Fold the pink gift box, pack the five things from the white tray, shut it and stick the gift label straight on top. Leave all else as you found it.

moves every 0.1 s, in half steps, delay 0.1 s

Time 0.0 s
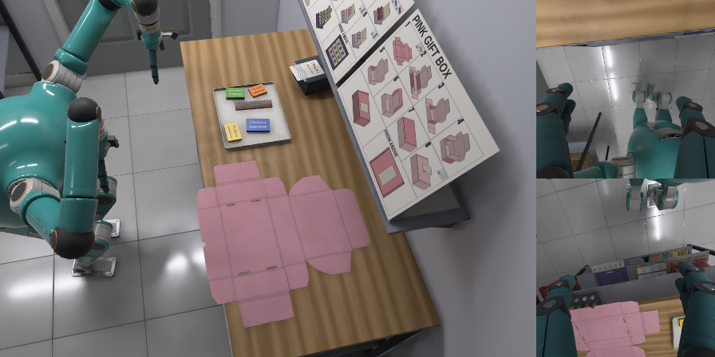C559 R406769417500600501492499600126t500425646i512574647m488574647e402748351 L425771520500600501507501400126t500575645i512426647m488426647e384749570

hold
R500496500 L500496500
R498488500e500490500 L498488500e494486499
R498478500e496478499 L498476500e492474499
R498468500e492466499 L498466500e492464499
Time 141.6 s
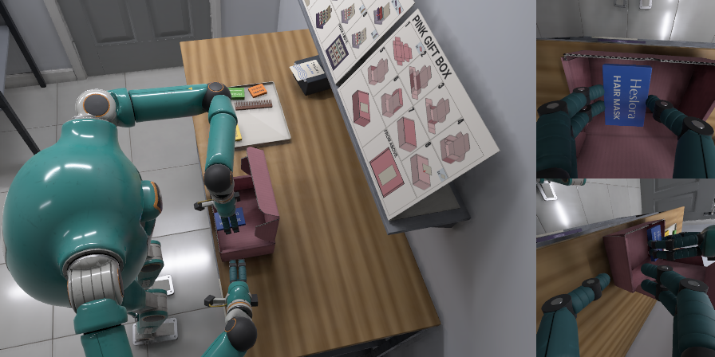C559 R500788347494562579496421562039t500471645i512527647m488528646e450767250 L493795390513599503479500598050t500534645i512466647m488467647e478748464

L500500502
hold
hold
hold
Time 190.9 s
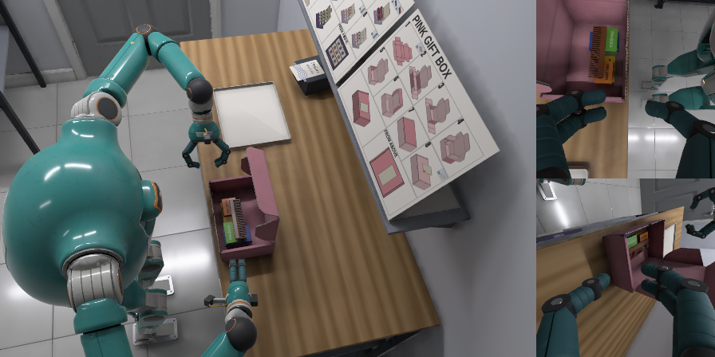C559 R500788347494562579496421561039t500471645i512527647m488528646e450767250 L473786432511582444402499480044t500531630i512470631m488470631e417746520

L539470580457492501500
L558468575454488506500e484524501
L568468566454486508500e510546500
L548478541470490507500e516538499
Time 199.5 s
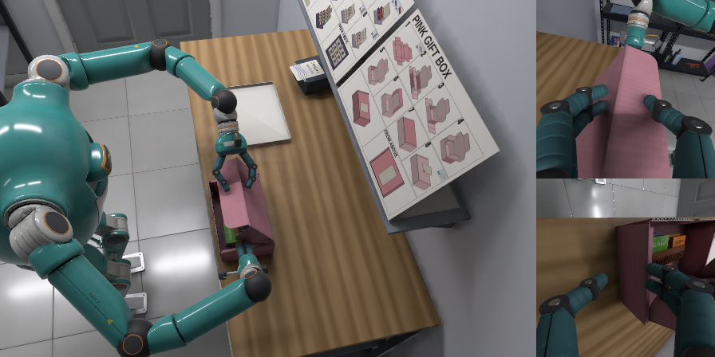C559 R504807364488581558482441579048t500468645i512533647m488533647e443769300 L496772405522556420404497472046t500532645i512470647m488469646e434750507

Ri500493499 L474540451538504456500m500502500
Rm500494500 L485532471530500456500
L494522489520500457500
Ri500493499m500493500 L500516498513500460500t500499500
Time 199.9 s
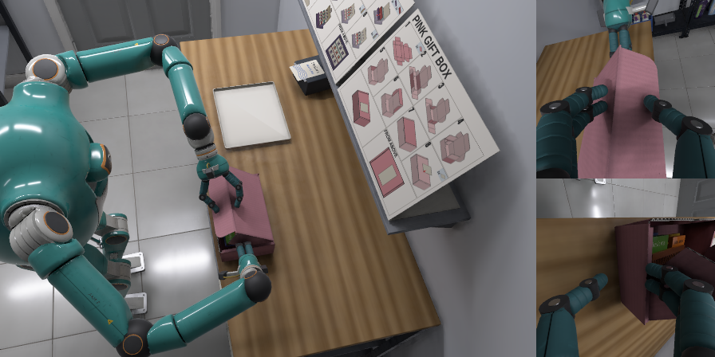C559 R504807364488581558482441579048t500468645i512533647m488533647e443769300 L489780395540566436409535479045t500532645i512470647m488469647e438740501

Ri500492499 L508514501508500465500
L514512502504500476500m500499500
Rm500493500 L519510505502500486500
L523510506t500499501
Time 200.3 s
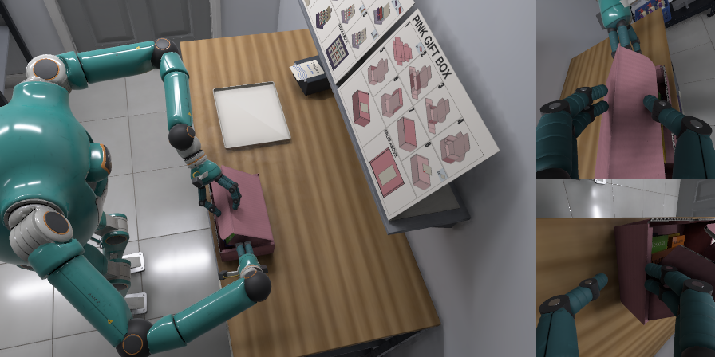C559 R504807364488581558482441579047t500468645i512532647m488532647e443770300 L489783394555558440420558483044t500532645i512470647m488470647e437744501

Ri500492499m500493500 L527512507500498502500
L529514507497498516500e503484494
L531516507494498525500e505474493
Ri500492499m500493500 L525510506495498519500
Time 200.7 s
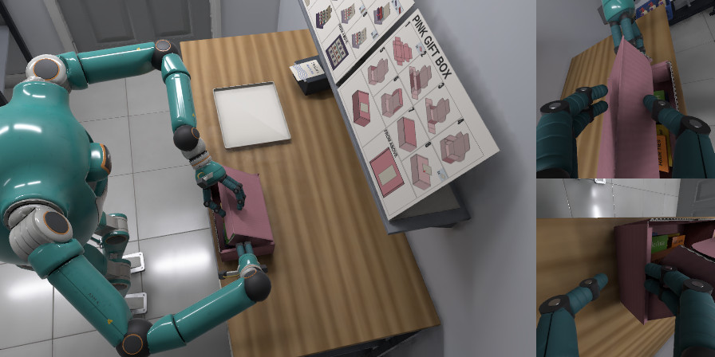C559 R504807364488581558482441579046t500468645i512532647m488532647e443769300 L493785395553559439419555483045t500531646i512470647m488469647e438744500

Lt500499500
Lm500501500
Lt500499499
Ri500492499 L506504503503500496500
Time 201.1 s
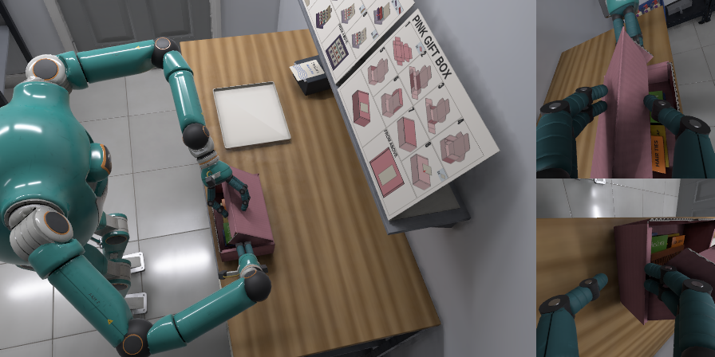C559 R504807364488581558482441579046t500468645i512532647m488531647e443770300 L495786395548562438414548481046t500532646i512470647m488469647e438742500

L492510499505500481500m500502500
Ri500491499 L479518492508498465500
L475520490508498465500
L479520490505500472500m500504500
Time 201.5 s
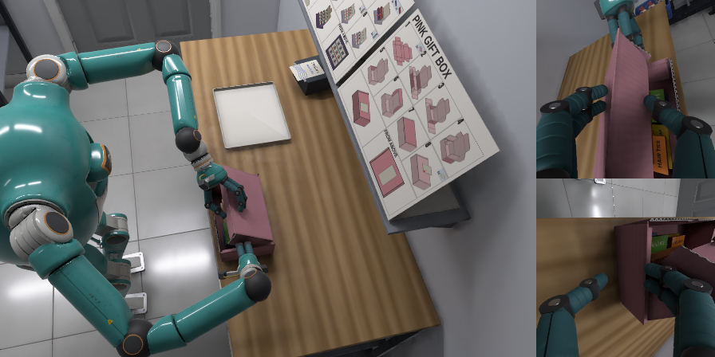C559 R504807364488581558482441579046t500468645i512532647m488531647e443770300 L492788394556557440422560483046t500532645i512470647m488467647e438747500

Rm500493499 L483522493503500482500t500498500m500505499
L489524496502498490500t500497500i500503500m500504499
L492522497500498502500t500494499i500505499m500507498
L496522497498498512500t500492499i500506499m500508499
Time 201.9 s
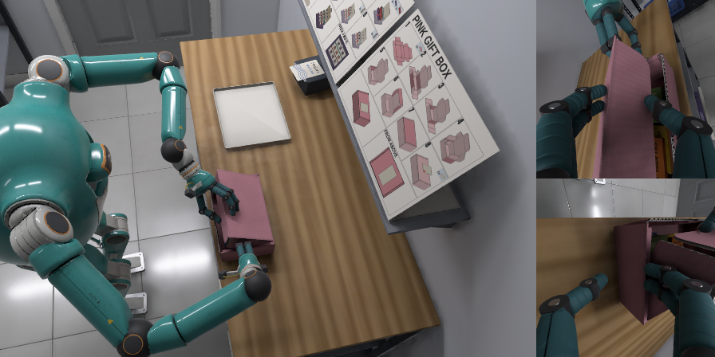C559 R504807364488581558482441579046t500468645i512531647m488531647e443770300 L488792393564550442431571485048t500533645i512469647m488466647e436757500

L502520498498498526500m500509499
L504518501498496536500t500496499m500506499e512458490
L508512501502494537500t500499500i500501500m500504500e515452486
Ri500492498 L508508501505494531500i500499500m500501500e511462482
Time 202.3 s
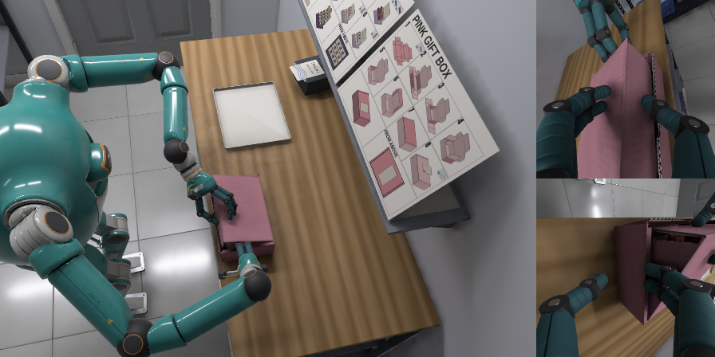C559 R504807364488581558482441579046t500468645i512531647m488531647e443770300 L486796392556559442421558483040t500529645i512474646m488469646e438753498

L506506501503496519500t500499500i500498500e506478489
Lt500499500
Lt500500499i500498501
Ri500492499 Lm500501500
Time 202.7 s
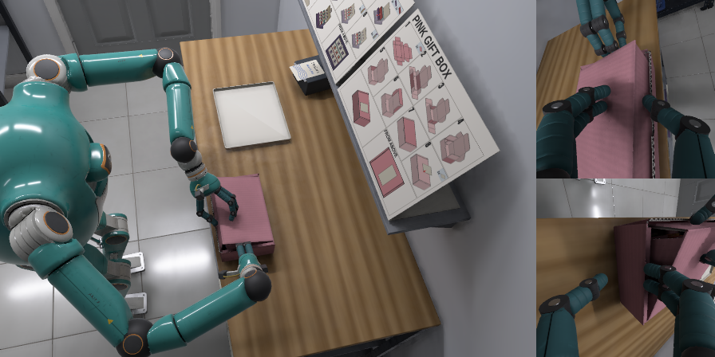C559 R504807364488581558482441579045t500468645i512531646m488531646e443769300 L487797392549567445414547481042t500530646i512473646m488468646e439748496

L504504503504498503500i500498500
Rm500494500 L492502511524488512500i500499500
R500516498 L481498517543480522500t500500501m500501500
R500508498i500493499 L480492511540482525500t500499501
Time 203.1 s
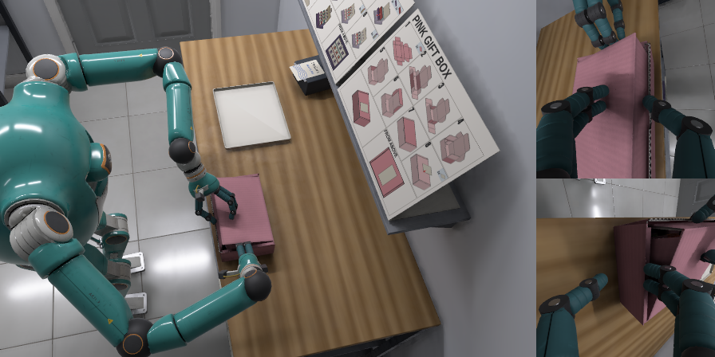C559 R504807364488581558482441579045t500468645i512531646m488531646e443769300 L485797394548576456412544482044t500530645i512471646m488467647e440745493

R500498498m500494500 L485496506529486529500t500501501i500498500m500503500
R500488498 L489502502514492535500m500504500
R498480498 L492510499500498535500i500499500m500505500
R497476491i500503501m500502500 L494520497497500518500m500506499
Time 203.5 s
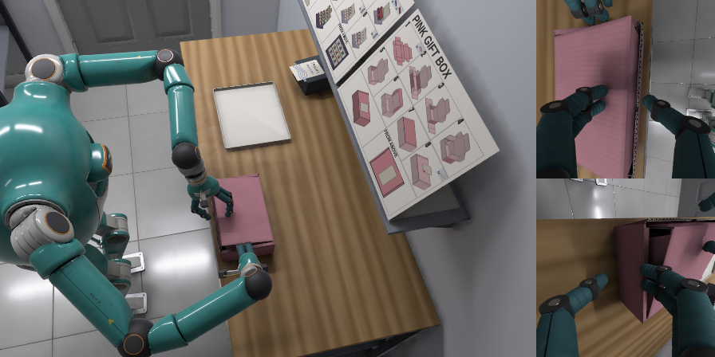C559 R504805364488582556483442580040t500468645i512525645m488526647e444769300 L482797396531592475406527480046t500531646i512470647m488466647e443736482

R499478484i500506501m500505500 L496528499498500498500m500506499e500508500
R498482477500502500500i500506501 L500528500500500486500
R497486473 L502526500501502480500m500505500
R497494481i500502500m500502500 L502522500501502482500m500503500
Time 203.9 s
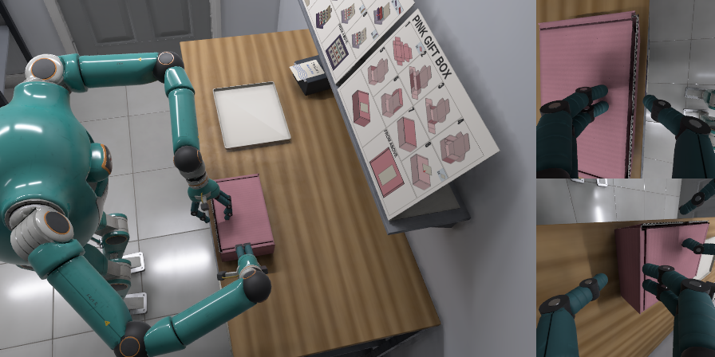C559 R504800360488582556483443580044t500468645i512529646m488530647e443766298 L482802396533591474406529481044t500531646i512470647m488471646e443738482

R499500494 L502518500500500486500
L502516500499500492500m500500501
hold
Lm500499501
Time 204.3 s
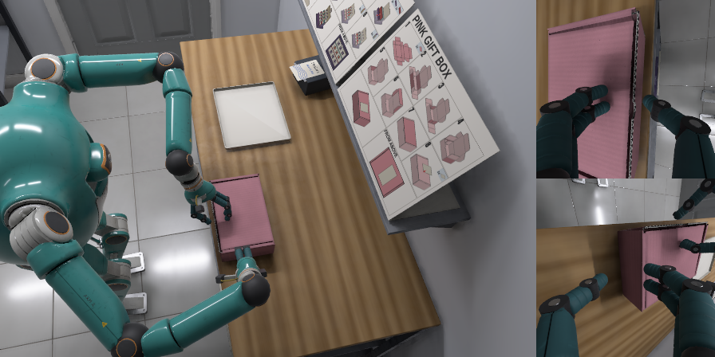C559 R503799358488582556483443580046t500468645i512531646m488531647e442765297 L482804396543587474410539481043t500531646i512470647m488472645e443739483

Lm500498502
hold
Lm500497502
hold
Lm500497502
Lm500496503
hold
Lm500495503
hold
L504508503t500498500i500501500m500500501
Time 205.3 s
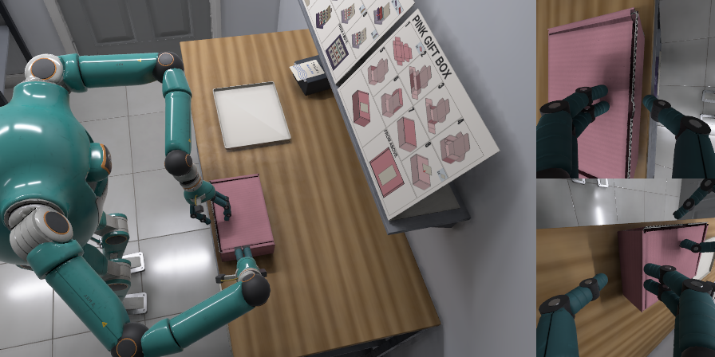C559 R503799358488582556483443580046t500468645i512531646m488531647e442765297 L482804396543587474410539481044t500531646i512470647m488471646e443740483

L501500504499502506500t500492498i500506499m500506499
R503496505 L497482504498500512500t500485496i500511498m500511498
R504482515 L493458503499500516500t500482494i500514497m500516496
R502474523498500500500 L496440501499500520500t500487497
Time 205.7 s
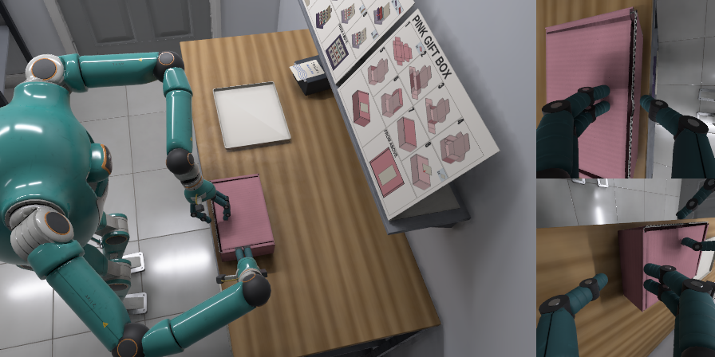C559 R504799358488582556483442580046t500468645i512531646m488531647e442765297 L481802396539588474408535481033t500524644i512474646m488475646e443739484

R504472525496500497500 L502438502498498522500t500509503i500495502m500494502
R510472526492498497500 L514452523501496516500m500490503e497470508
R515466531485494495500 L529474556506494503500e491476531
R516462537477490494500 L542490597508492491500e484484560
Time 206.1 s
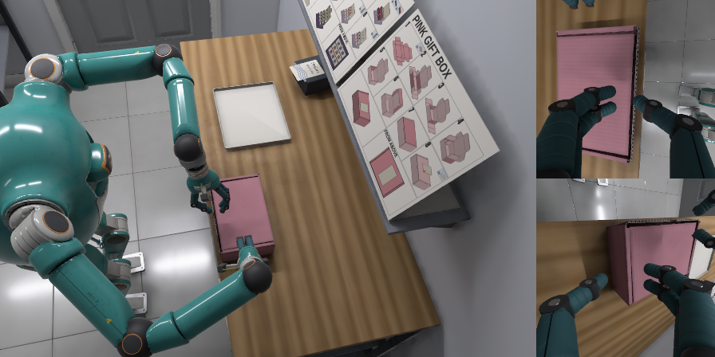C559 R505793364489584554482445582046t500468645i512531646m488531647e446763300 L481790398527593474405523480027t500522644i512477646m488478646e442732484

R519460542469488491500 L549496630511492484500e474486583
R518464548463486490500 L551496649515490482500e464490591
R519462554457482489500e554436576 L552494655516488480500e458490588
R515474543465486490500e540440562 L549496649515490482500e456492580
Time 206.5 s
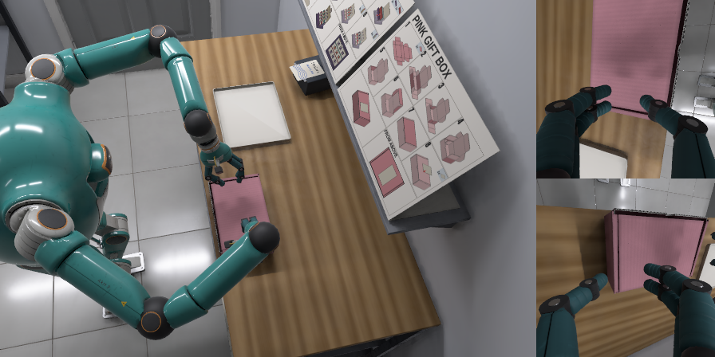C559 R509785372491594533471466590046t500468645i512531646m488531647e457755312 L492788425538591484409534476036t500527645i512474647m488474647e437729501

R507488519483494495500 L545498640515492484500e458494568
L543496629513490484500e460496558
R500502498500500500500 L546496624513490484500e463500548
L547494626513490484500e464500543
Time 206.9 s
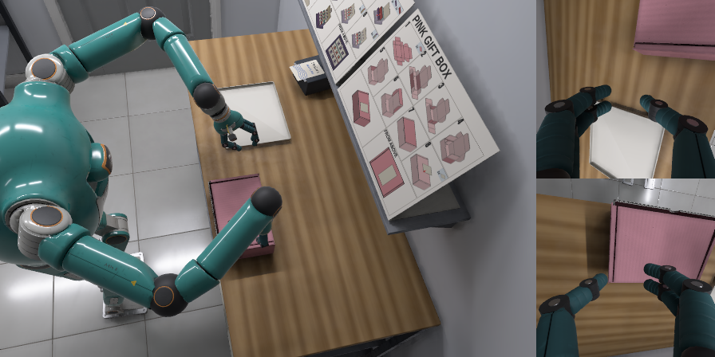C559 R511781377493598516464483592046t500468645i512531646m488531647e462747320 L503787457550586496416548474036t500527645i512474647m488474647e427728517

L549496626513490484500e467504537
R500502500 L548496624513490486500e473506530
L546494620511490486500e475506526
L545496615511490486500e480508521
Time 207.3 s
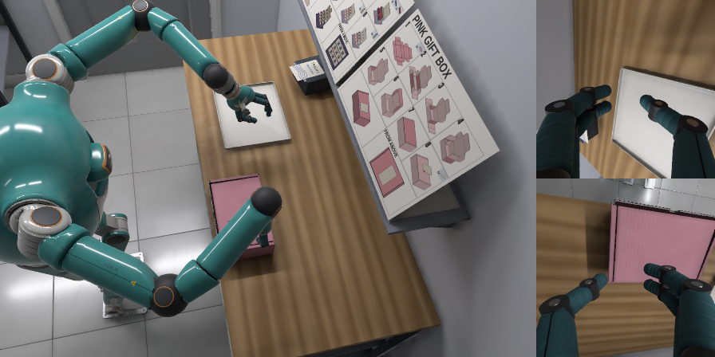C559 R511781378494598516464483592046t500468645i512531646m488531647e462747320 L514785485560580508424560473036t500527645i512474647m488474647e420728525

L543496613511492486500e485510516
L542494611511492486500e488510512
L540498608511492486500e495512507
L539498606511492486500
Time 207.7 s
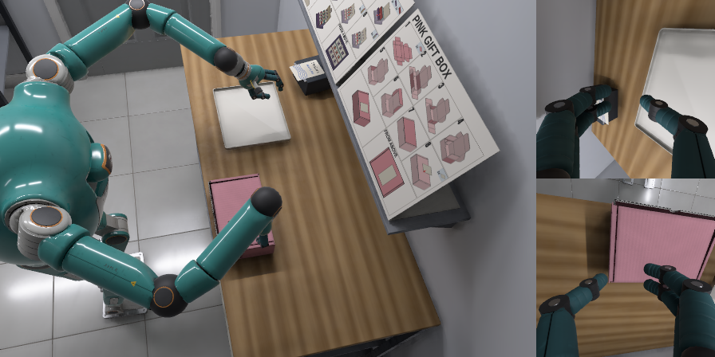C559 R511781377494598516464483592046t500468645i512531646m488531647e462747320 L523784510567572519433569473036t500527645i512474647m488474647e417730528

L539496604511492486500
L539496602510492488500
L538498600510492488500
L528498574508494489500
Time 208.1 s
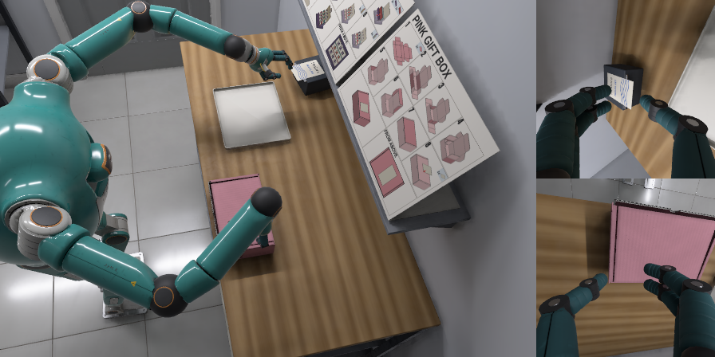C559 R511781377494598516464483592046t500468645i512531646m488531647e462747320 L532783534572563528442577475036t500527645i512474647m488474647e417734528

L513498533
hold
hold
hold
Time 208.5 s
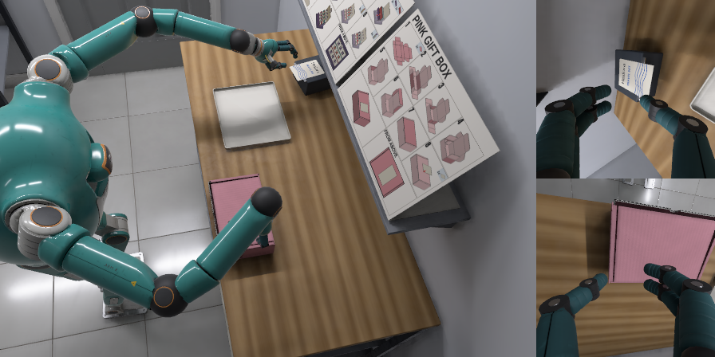C559 R511781377494598516464483592046t500468645i512531646m488531647e462747320 L536782544574559532446581477036t500527645i512474647m488474647e419737527

hold
hold
L502502500
R498500500
hold
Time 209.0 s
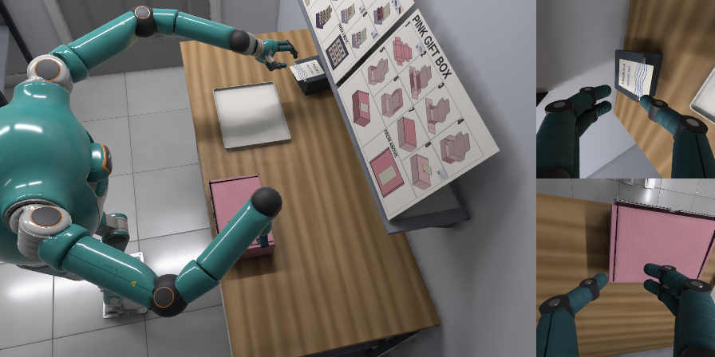C559 R511781377494598516464483592046t500468645i512531646m488531647e462747320 L536782544574559532446581477036t500527645i512474647m488474647e419737527

hold
hold
L495528503506500487500t500495500i500506500m500505500
L491558505513500474500
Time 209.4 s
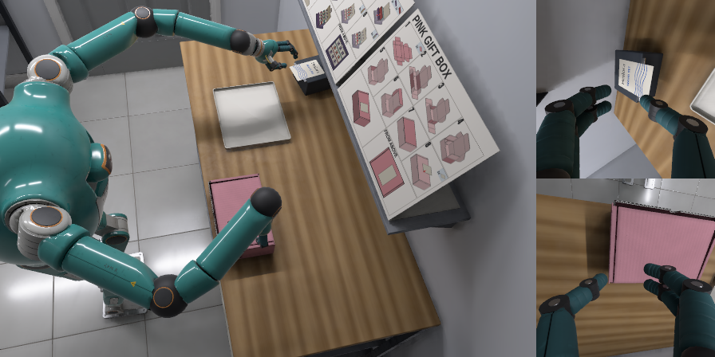C559 R511781377494598516464483592046t500468645i512531646m488531647e462747319 L536783544575557533447582477036t500527645i512474647m488474647e419737527

L489570504513500472500m500505500
L495558503511500473500m500502500
L500550502510502475500t500494498i500505498m500505498e490564500
R500500500 L503544505510502479500t500499500i500502500m500501500
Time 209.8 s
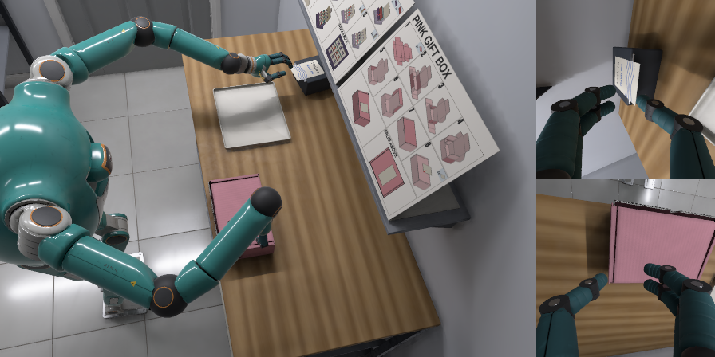C559 R511781377494598516464483592046t500468645i512531646m488531647e462747319 L535796545585539537465592485026t500522645i512480647m488479647e415750530

L513536508507500483500t500495499i500504499m500504499
L523528510506500487500t500501501i500498501m500499501
L525518510506500491500t500501501
L525508510
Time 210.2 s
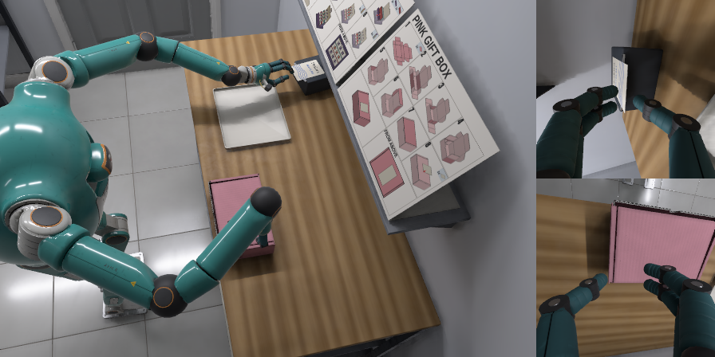C559 R510781377494598516464483592046t500468645i512531646m488531647e462747319 L539803547589527538475596490020t500519645i512482646m488481646e416762527

L527500511i500499500
L527498511
L517500507
hold
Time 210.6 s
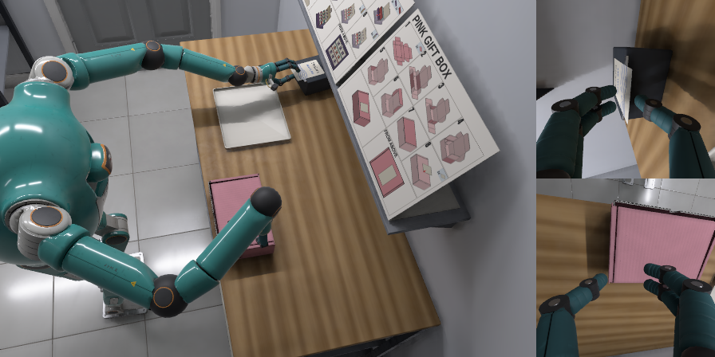C559 R511781377494598516464483592046t500468645i512531646m488531647e462747320 L544803549589525538476597491023t500520646i512481647m488481647e421765520

hold
hold
Lt500496500i500503500m500503500
Lt500495500i500505500m500505500
Lt500495500
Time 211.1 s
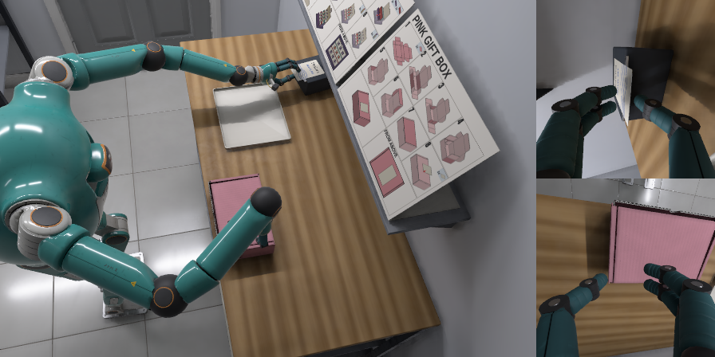C559 R510781377494598516464483592046t500468645i512531646m488531647e462747320 L544804549589525538476597491020t500519646i512482647m488482647e422765519

Lt500495500i500505500m500505500
Lt500495500i500505500m500505500
Lt500495500i500505500m500505500
Lt500495500i500505500m500505500
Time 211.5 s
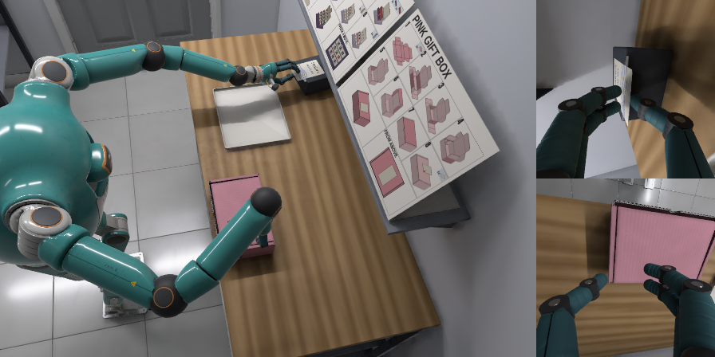C559 R510781377494598516464483592046t500468645i512531646m488531647e462747320 L544804549589525538476597491008t500513646i512487647m488487647e422765519

Lt500495500i500505500m500505500
Lt500495500i500505500m500505500
Li500505500m500505500
Lt500493496i500506497m500506497
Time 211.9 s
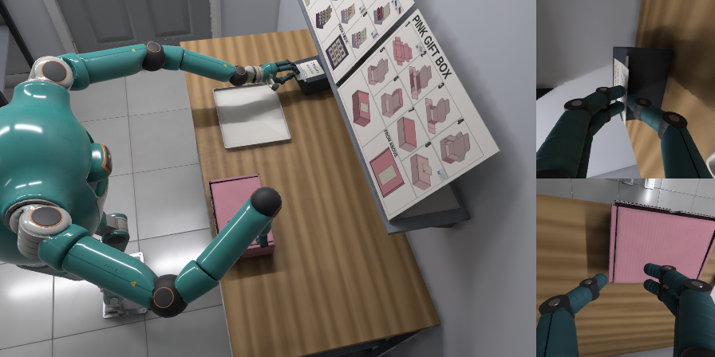C559 R510781377494598516464483592046t500468645i512531646m488531647e462747320 L544804549589525538476597491000t500508646i512492647m488492647e422765519

Lt500484491i500512494m500512494
Lt500477485i500517490m500517490
Lt500478487
hold
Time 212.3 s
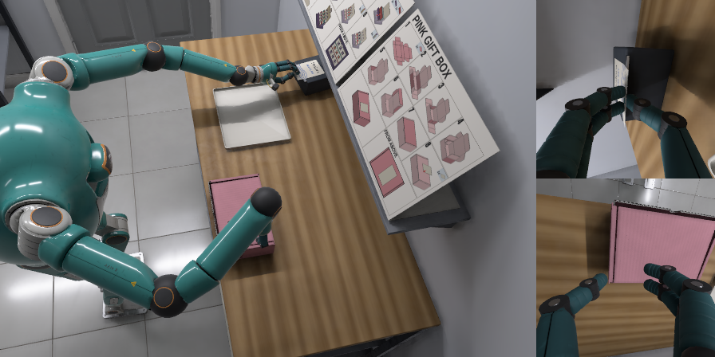C559 R511781377494598516464483592046t500468645i512531646m488531647e462747320 L544803549589525538476597491000t500506645i512493646m488493646e422765519

Li500517492
hold
Rt500503500i500497500m500497500
Rt500511500i500489500m500488500 L498496500500500500500m500517492
Rt500512500i500488500 L500488500500500498500
Rt500512500i500488500m500488500 L500480500501500496500
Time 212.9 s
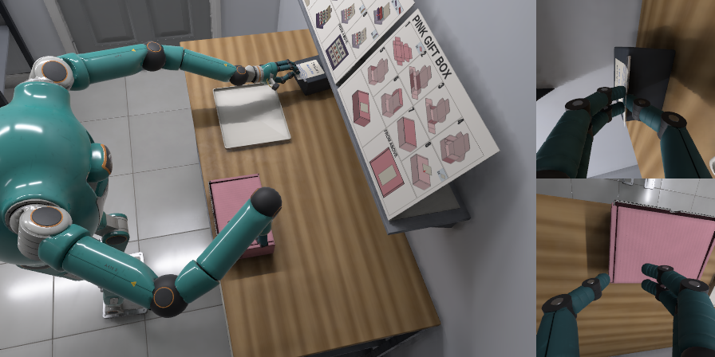C559 R511781377493598516464483592034t500474645i512526647m488525647e462747320 L545803549589525538477597491000t500505644i512494646m488494646e422765519

Rt500512500i500488500m500488500 L500472500501500496500
Rt500502499i500498499m500498499 L500464500
Rt500509497i500493498m500492498 L502456500
Rt500504500i500495500m500496500 L502442500t500485492i500512494m500513494e497456520
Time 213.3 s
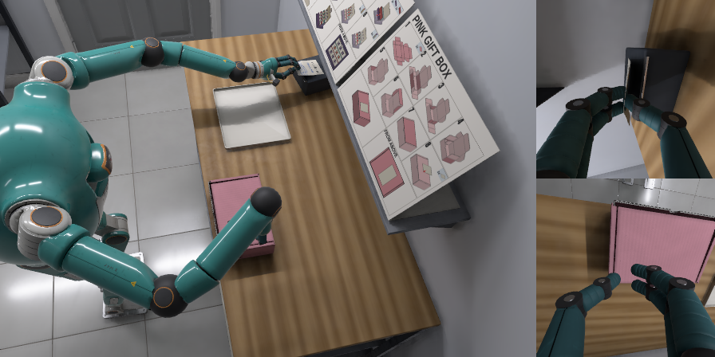C559 R510781378494598516464483592014t500484645i512515646m488515646e462747320 L545796549590523538479597491000t500505644i512494646m488494646e421762521

Rt500508498i500494499m500493499 L500428500t500486493i500511495m500512495e494446521
Rt500513494i500490496m500489496 L500432500e493452517
Rt500499500i500500501m500500501 L500450498e496466510
Rt500503499i500497499m500497499 L495478481e492482511
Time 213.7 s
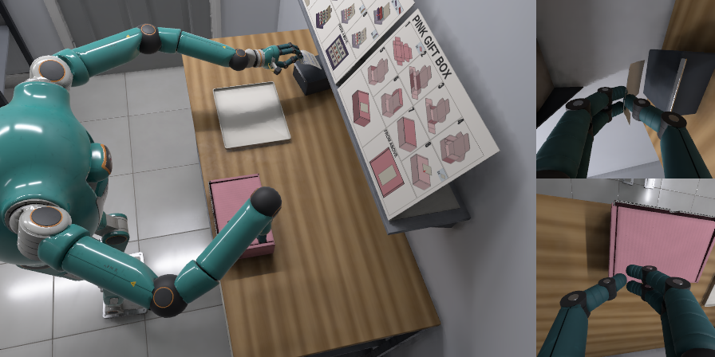C559 R510781377494598516464483592000t500495641i512507644m488506644e462747320 L545782549590523538479597491000t500506644i512494646m488493646e420752525

Rt500493505i500504503m500504503 L489490459500502500500e488490512
Rt500499501i500499500m500499500 L478502429e485496514
Rt500496503i500502502m500503502 L472498406500504500500e485494514
L465504382m500514493e493498507
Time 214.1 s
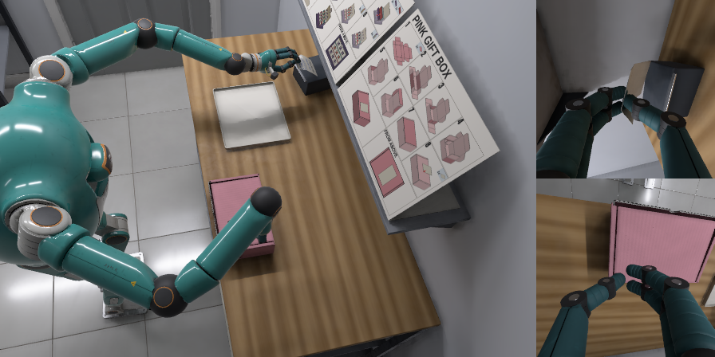C559 R511781378494598516464483592000t500491644i512509646m488508646e462747320 L541780537590523537479597491000t500505644i512494646m488493647e417749528

Rm500502501 L461500374500504500500t500485492i500513494m500517492
Rt500499500i500501500m500501500 L462500368500506500500t500483490i500514493m500518490
L462502370500506500500t500482489i500515492m500519489e517506483
L464502378500504502500e524504478
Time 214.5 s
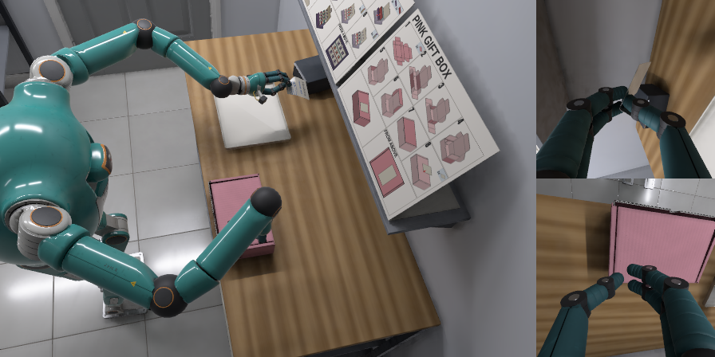C559 R510781377494598516464483592004t500489646i512510647m488510647e462747320 L532780509591523533478597492000t500504644i512495646m488494646e417750529

L467500387500504502500t500483491m500515492e527508472
L468502391500504500500t500484491i500514493m500512494e530512469
L470498393500504500500t500488494i500511495m500508496e531512463
L468504393500504502500t500490495i500510496m500507497e534516457
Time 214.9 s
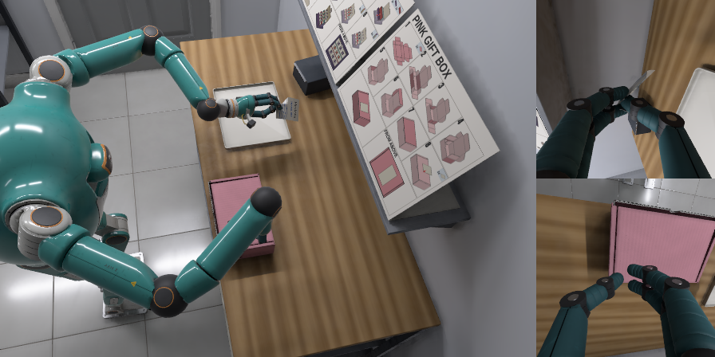C559 R511781377494598516464483592004t500489645i512510647m488510647e462747320 L525781484592524530477597493000t500502643i512496645m488498644e423751523

L469498395500504500500e535514451
L469502397i500510495e536514445
L469500397500504500500e535514441
L469502397500504502500e533514437
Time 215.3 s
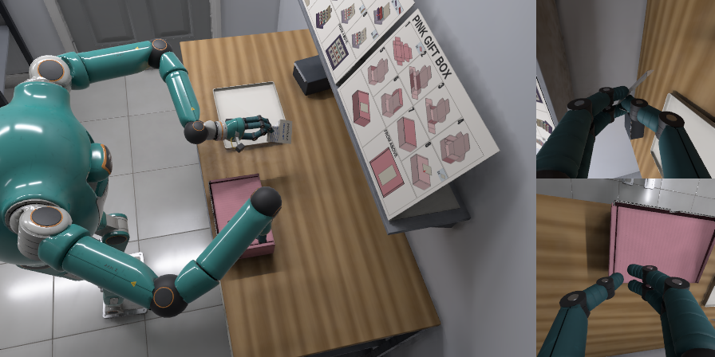C559 R511781377494598516464483592004t500489645i512510647m488510647e462747320 L518781461593524528477597493000t500502643i512496646m488497645e430755512

L470502402500504502500e532514434
L472500404e528512432
L472502406500502500500e524512429
L471500408500504500500e521510426
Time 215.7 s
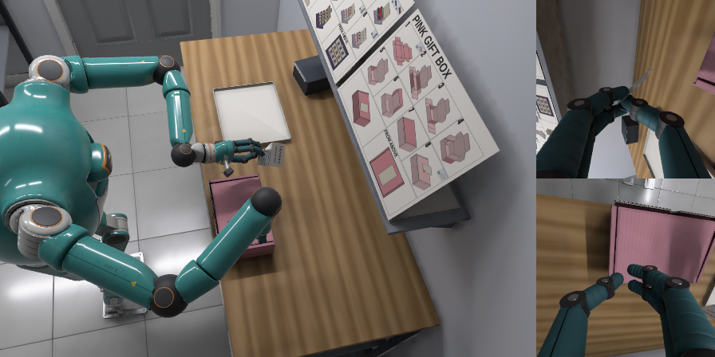C559 R511781378494598516464483592004t500489645i512510647m488510647e462747320 L511781439593525525476597494000t500502643i512496645m488497645e437758498

L471502408e519510426
L473500410500504500500e515510423
L473502412500504502500e511508425
L474500414500504502500e507506424
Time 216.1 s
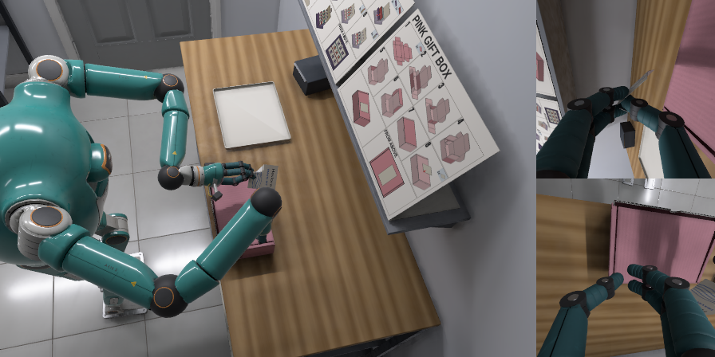C559 R511781377493598516464483592004t500489645i512510647m488510647e462747320 L505781419594525523475597494000t500502643i512496645m488497645e441760481

L474500414e501506423
L474500416500504500500i500511494e499504425
L475500421e496502430
L484504451
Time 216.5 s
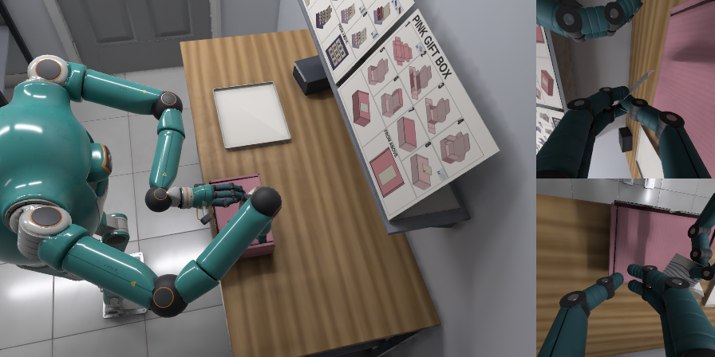C559 R510781377494598516464483592004t500489645i512510647m488510647e462747320 L499782400594526520475597495000t500502643i512496645m488497645e442761464

L495500483500502500500
hold
hold
hold
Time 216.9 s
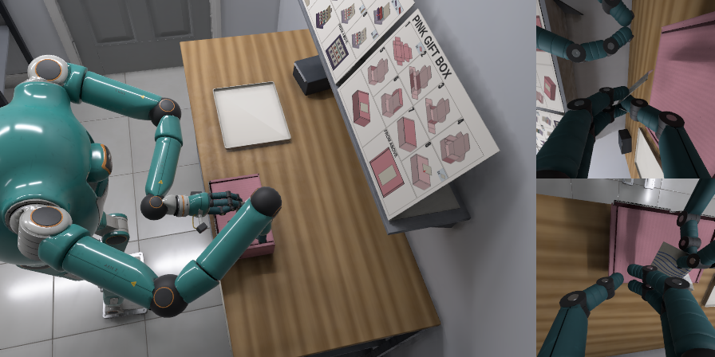C559 R511781378494598516464483592004t500489645i512510647m488510647e462747320 L498782396595526520475597495000t500502643i512496645m488497645e441762459

hold
Lt500505501i500501500m500501500
Lt500508502i500501500m500501500
Lt500510502i500501500m500501500
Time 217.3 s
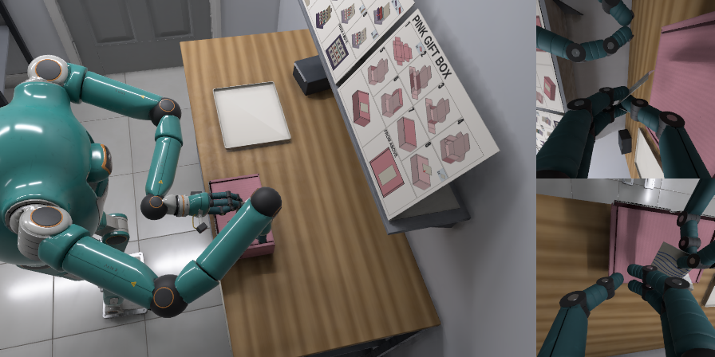C559 R510781377494598516464483592004t500489645i512510647m488510647e462747320 L498782396595526520475597495000t500504644i512496645m488498645e441762459

Lt500509502m500499500
Lt500504501i500499500
Lt500496500
Lt500488498
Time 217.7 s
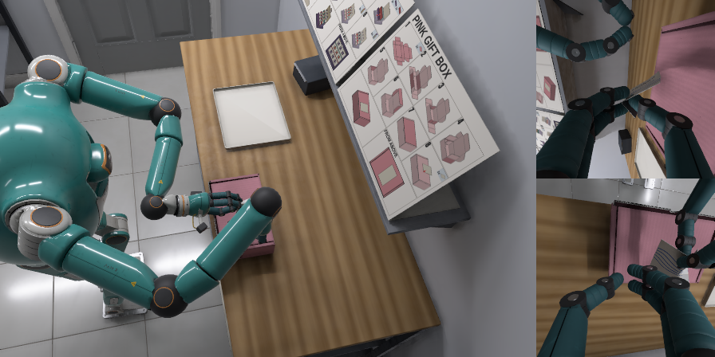C559 R510781377494598516464483592004t500489645i512510647m488510647e462747320 L498782396595526520475597495000t500513646i512497645m488497645e441762459

Lt500486497m500501500
Lt500484495
Lt500485493i500501500
Lt500489493i500503499
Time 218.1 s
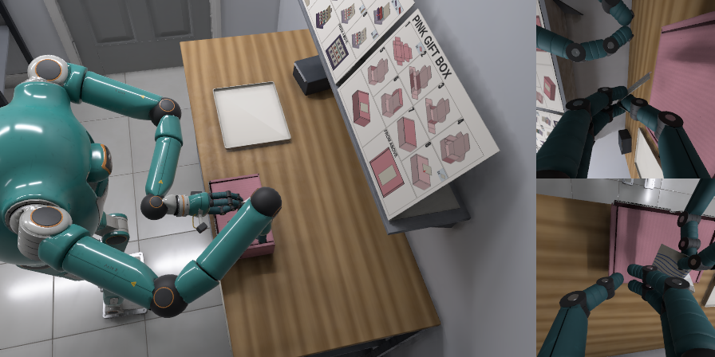C559 R510781377494598516464483592004t500489645i512510647m488510647e462747320 L498782396595526520475597495000t500502645i512494646m488494646e441762459

Lt500495494i501505498m499505497
L500496500t500502497i501505498
L500482500500498498500t500506498i501505498m499505498
L500468500501498494500
